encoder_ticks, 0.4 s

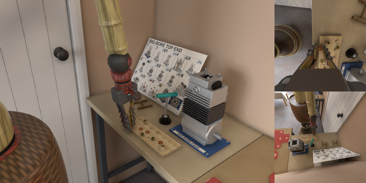R joints 0 33 26 108 -19 6 -59, 545 -8 36, 14 -3 -99, 97 -22 14, 17. Torso joints 265. Base. Camera -58 -507 562, 71 54 -44, 61 -79 0
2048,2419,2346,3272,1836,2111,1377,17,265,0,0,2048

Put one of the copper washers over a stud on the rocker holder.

2048,2417,2335,3280,1849,2116,1364,14,265,0,0,2048
